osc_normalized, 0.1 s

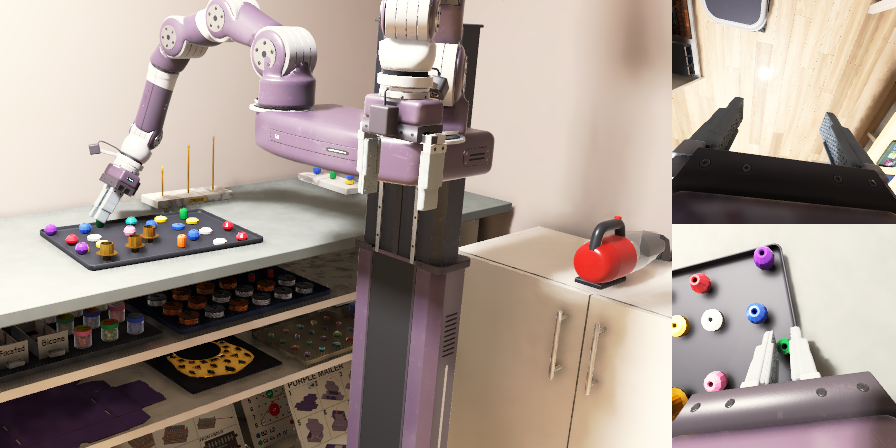R 232 -642 35, 54 -5 -84, -10 -99 0, 19. L 324 364 309, 0 0 -100, 0 100 0, 94. Base. Camera 1077 1025 534, -67 -69 -26, -72 69 5

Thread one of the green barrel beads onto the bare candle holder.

[-0.006, -0.004, 0.077, -0.001, 0.000, -0.028, 0.77, 0.000, 0.000, 0.000, 0.000, 0.000, 0.000, -1.00, 0.000, 0.000, 0.000]
